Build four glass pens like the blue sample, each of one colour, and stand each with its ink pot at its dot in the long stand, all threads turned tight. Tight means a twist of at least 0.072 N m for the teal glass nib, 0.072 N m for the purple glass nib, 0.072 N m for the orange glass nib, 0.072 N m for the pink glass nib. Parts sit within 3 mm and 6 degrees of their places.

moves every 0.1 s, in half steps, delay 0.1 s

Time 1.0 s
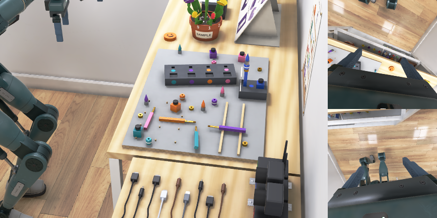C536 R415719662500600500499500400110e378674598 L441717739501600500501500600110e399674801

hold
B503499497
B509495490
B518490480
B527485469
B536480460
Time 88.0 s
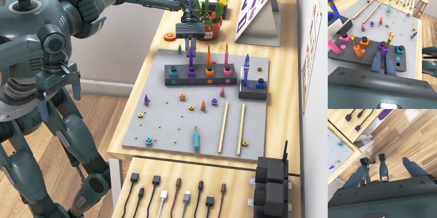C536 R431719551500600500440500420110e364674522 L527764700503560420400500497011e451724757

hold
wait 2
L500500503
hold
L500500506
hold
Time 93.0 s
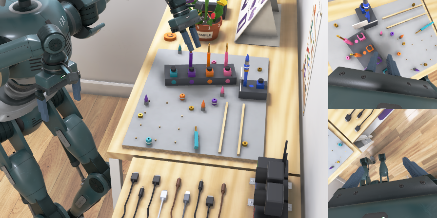C536 R431719552500600500440500420110e364674522 L530745681537586465431501427026e461709756

L500502456510466515500
L500502456510466515500
L499502455507464515500
L498502453507464515500
L498502453506466517500
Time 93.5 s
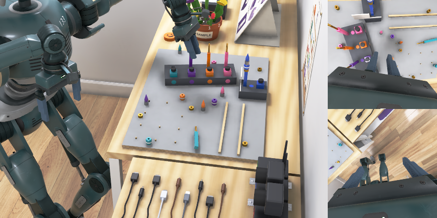C536 R431719552500600500440500420110e364674522 L530745667532594487461500408026e484706741

L498502453506466517500e555486437
L498502453503464517500
L498500453502466516500
L496502452502466518500
L496500452500466517500
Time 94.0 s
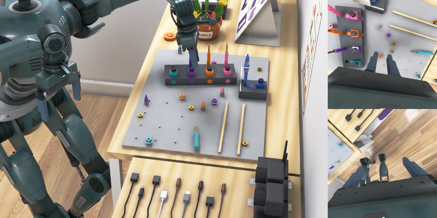C536 R431719552500600500440500420110e364674522 L529746656521598498490500401026e495704728

L496500449499466516500
L496502449499466516500
L496502449498466517500
L496504449495466517500
L496504449496466516500
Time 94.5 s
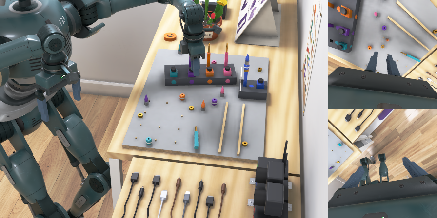C536 R431719551500600500440500420110e364674522 L528746642504600501522500402026e503703712

L497506448495466514500
L497506448492466514500
L497510448490464516500
L496512449492466514500
L497514448490466513500
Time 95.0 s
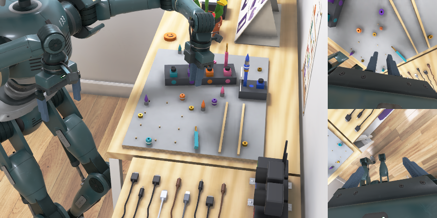C536 R431719552500600500440500420110e364674522 L527748628490599494552500414026e507704701

L499514449488466513500
L499518449488466513500e502506480
L500520450487466510500
L499524452487466510500
L499528455485466510500
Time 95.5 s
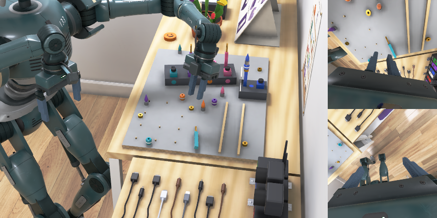C536 R431719551500600500440500420110e364675522 L527752614482596480576500435026e508706695

L502532458483466509500
L502536460485466507500
L502540466485466507500
L502544472483466506500
L502544477483464503500
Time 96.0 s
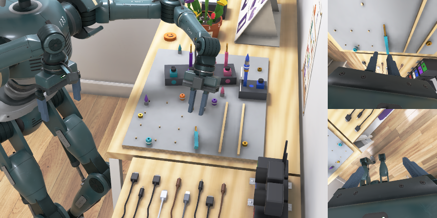C536 R431719551500600500440500420110e364675522 L527761603484591461593501462026e508713694

L502544483483466503500
L501540487485470505500
L503536491487474502500
L503526494490482499500
L501518499494488500500
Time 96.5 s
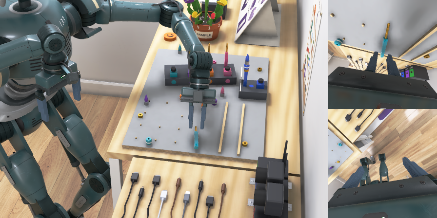C536 R431719552500600500440500420110e364675522 L528772598495583445600500491026e507719700

L500508500497494500500
L500502500
hold
hold
hold
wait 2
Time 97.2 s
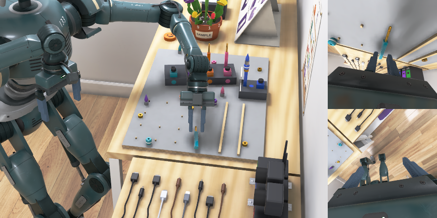C536 R431719551500600500440500420110e364675522 L528774598498582442600500497026e506720701

L499508499
L500516497500498500500
L501522499
L501524499
L500522500
L500516500
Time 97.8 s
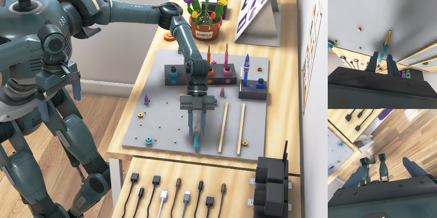C536 R431719552500600500440500420110e364675522 L528779597498582442600500497026e506722700

hold
hold
L500500500499500501474
hold
hold
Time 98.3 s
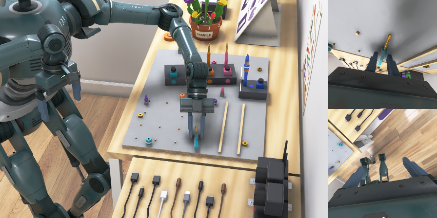C536 R431719551500600500440500420110e364675522 L528781597498581442600500497025e506723700

hold
hold
hold
hold
hold
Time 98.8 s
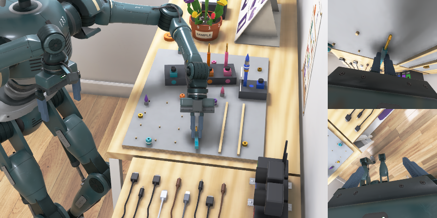C536 R431719551500600500440500420110e364675522 L528781597498581442600501497011e506723700

L499484501501502499500
L497468506504508498500
L495460520510518498500
L492464534516528498500
L490468543517534497500
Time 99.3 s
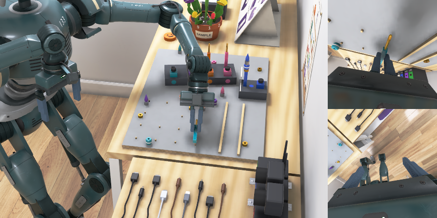C536 R431719551500600500440500420110e364675522 L527773602492585448599500485011e506719701

L490472545517534497500
L490474548518534495500
L490474551518534495500
L490476551517534494500
L491476550517534491500
